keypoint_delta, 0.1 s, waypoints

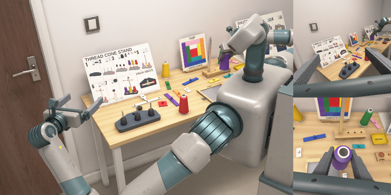R 402 819 1719, -15 76 63, 97 0 23, 45. L -278 624 1026, 32 10 94, 95 -3 -32, 128. Base. Camera 1019, -3 52 85, 100 6 0

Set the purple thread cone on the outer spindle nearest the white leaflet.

R430466451492500489468500499 L500500499500500501500500501 B500500500
